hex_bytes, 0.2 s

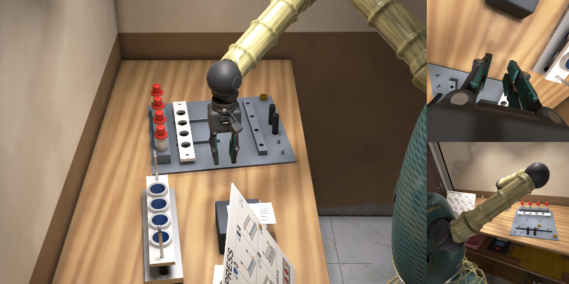R 13 951 1261, -1 100 0, -99 -1 -13, 34. Base. Camera 1088, -1 59 81, 100 2 0

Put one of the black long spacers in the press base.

63268A7F1800800800B2F800800800
